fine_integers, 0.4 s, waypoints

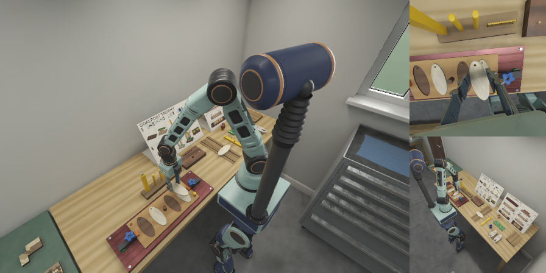R 332 227 113, 0 -1 -100, 17 -99 1, 47. Base. Camera -179 559 942, 51 -56 -65, -74 -67 0
33233,22682,11283,31237,2692,-16,4696,0,0,0

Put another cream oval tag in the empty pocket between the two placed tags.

32422,27789,7440,31479,136,-34,3753,-1,-21,0
